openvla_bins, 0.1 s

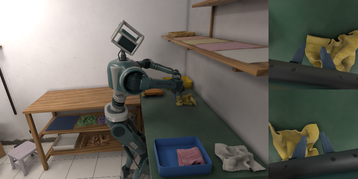R 398 82 1526, 14 92 36, -99 16 -2, 36. L 427 36 1688, 14 94 32, 89 2 -46, 39. Base. Camera 723, -7 -93 -36

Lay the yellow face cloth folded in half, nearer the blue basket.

128 128 128 128 128 128 84 128 129 128 128 128 128 91 128 128 128
